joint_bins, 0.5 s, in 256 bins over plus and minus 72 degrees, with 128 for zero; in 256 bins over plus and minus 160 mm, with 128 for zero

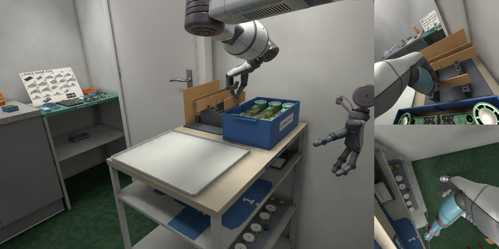R joints -17 13 -5 137 26 -97 142, 302 -120 789, 39 72 -57, -41 -42 -81, 119, tips 21 -14 152, 30 130 154, 6 130 155. L joints 100 13 -106 93 44 -89 116, 739 -83 978, 11 2 -99, -88 -47 -11, 0, tips 21 -49 153, 25 -67 155, 8 -54 85. Torso joints 540. Base. Camera -59 763 1237, 78 -53 -33, -58 -81 -7

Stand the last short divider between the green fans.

128 128 128 128 128 128 128 255 128 128 128 128 128 128 128 128 128 137 143 128 152 125 151 101 0 128 128 128 128 128 128 128 127 125 128 128 128 128
